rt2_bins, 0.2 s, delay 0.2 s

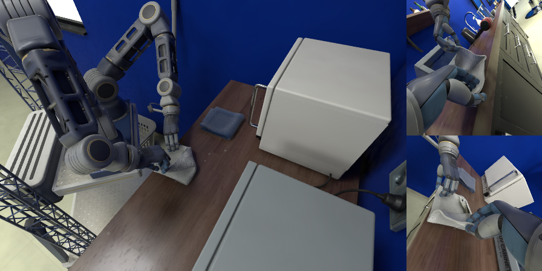R 398 -359 106, 11 5 -99, 93 35 12, 1, tips 12 33 103, 18 45 105, 3 48 104, -10 42 102. L 444 -215 13, -5 -36 -93, 15 92 -36, 24, tips 13 -22 104, 17 -59 105, 3 -58 105, -10 -56 102. Camera 453 -725 617, 15 65 -74, 97 -25 -3

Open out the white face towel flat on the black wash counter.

0 128 128 128 128 128 128 255 128 128 128 128 128 128 128 128 128 128 128 128 128 126 131 139 126 128 221 128 126 128 128 131 128 128 130 129 128 128 128
